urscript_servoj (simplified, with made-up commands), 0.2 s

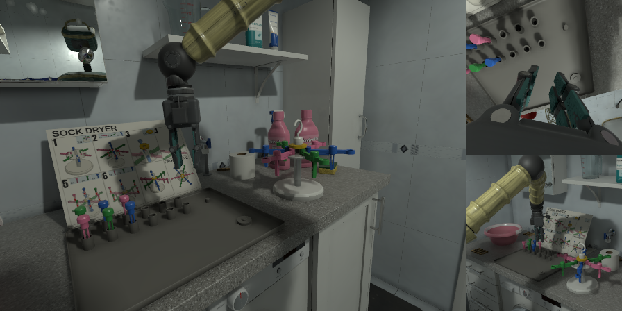R joints 125 16 37 89 131 56 85, 819 -75 179, 0 -1 -100, -65 -76 0, 32. Torso joints 753. Base. Camera 326 224 307, 71 -67 -22, -69 -72 -5
servoj([2.1795, 0.2728, 0.6476, 1.5598, 2.2942, 0.9833, 1.4808])
rq_move(182)
set_torso([0.753])
set_base([0.000, 0.000, 0.0000])

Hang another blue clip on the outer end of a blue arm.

servoj([2.0929, 0.2104, 0.7213, 1.4352, 2.2742, 1.0251, 1.3025])
